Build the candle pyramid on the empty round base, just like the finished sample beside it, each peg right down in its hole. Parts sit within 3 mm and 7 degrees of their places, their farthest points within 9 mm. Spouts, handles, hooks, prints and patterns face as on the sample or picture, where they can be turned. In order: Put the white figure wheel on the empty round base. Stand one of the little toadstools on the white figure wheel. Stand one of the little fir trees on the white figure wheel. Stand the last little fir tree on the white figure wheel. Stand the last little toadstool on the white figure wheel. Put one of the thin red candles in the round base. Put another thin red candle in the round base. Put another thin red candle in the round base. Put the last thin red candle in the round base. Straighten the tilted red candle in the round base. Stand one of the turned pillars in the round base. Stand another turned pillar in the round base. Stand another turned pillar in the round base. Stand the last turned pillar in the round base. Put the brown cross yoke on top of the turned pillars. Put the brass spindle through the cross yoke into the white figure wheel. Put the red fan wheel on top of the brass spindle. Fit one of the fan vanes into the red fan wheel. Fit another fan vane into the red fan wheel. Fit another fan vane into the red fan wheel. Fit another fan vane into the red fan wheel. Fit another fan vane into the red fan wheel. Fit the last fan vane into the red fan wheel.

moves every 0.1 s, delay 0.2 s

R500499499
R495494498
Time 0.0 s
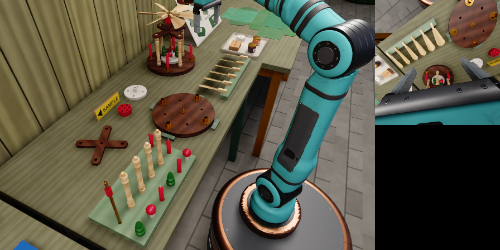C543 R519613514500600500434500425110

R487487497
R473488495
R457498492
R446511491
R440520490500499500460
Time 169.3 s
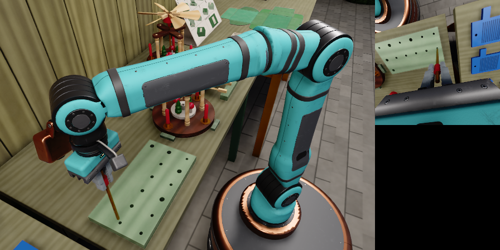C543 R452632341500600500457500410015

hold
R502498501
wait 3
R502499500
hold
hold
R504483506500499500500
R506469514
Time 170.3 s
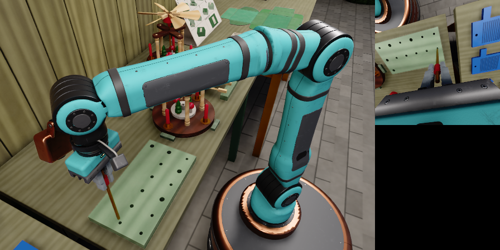C543 R452632341500600500457500410015

R512461530
R517465544500499500500
R521473555500498500500
R523479560
R523482562501498500500
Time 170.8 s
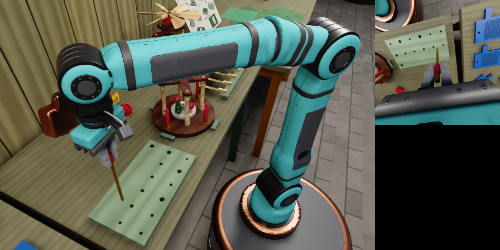C543 R458619357500600499459499409015

R523482562
R523482562501499500500
R523482562501499500500
R523482562501498500500
R523482562
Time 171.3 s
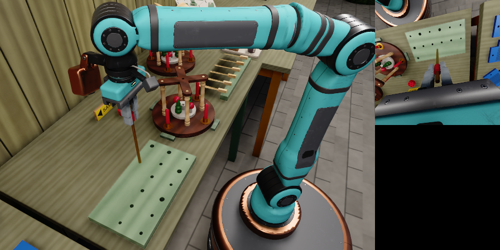C543 R466612381500600499460499408015

R524482562501498500500
R524482562
R524482562501498500500
R523482562
R523482562501498500500
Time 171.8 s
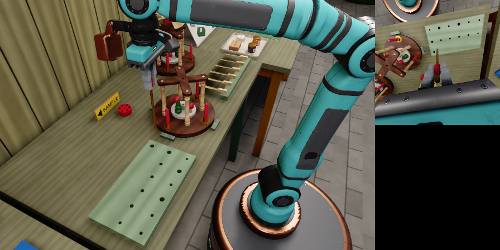C543 R476605408500600500462500407015

R523482562
R523482562
R522483563501499500500
R522483563501498500500
R522483562
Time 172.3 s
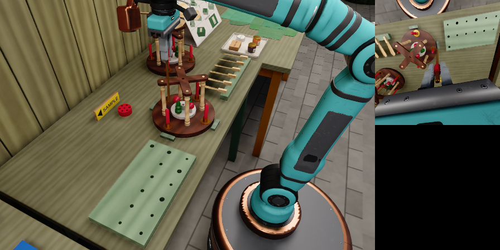C543 R486598435500600500464500407015

R522485559501498500500
R520489554
R515499541
R510508527
R505509513500499499500
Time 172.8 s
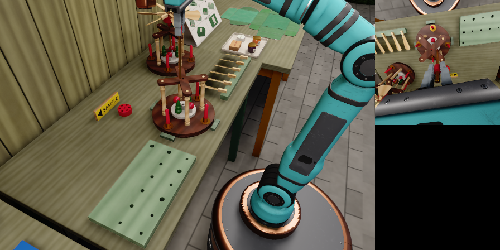C543 R494593459499600500466500406015

R502505505
hold
hold
R501499500
hold
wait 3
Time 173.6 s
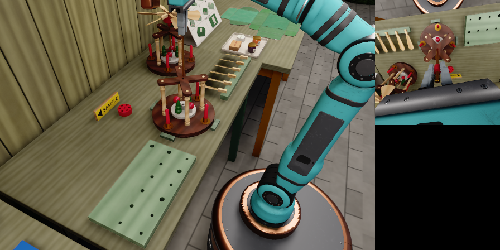C543 R496595463500600500467500406015

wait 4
R500503498
R500507498
R500511499
R501512500
R501518500
R501524499
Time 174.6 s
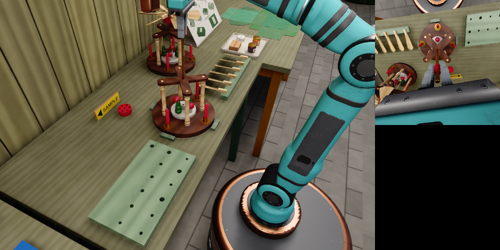C543 R495599463500600500467500406015

R501535499
R501543499
R501548500
R501548500
R501541500
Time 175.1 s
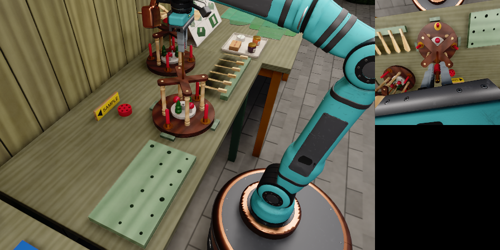C543 R495615463500600500467500406015

R501533499
R501519499
hold
R501501499
hold
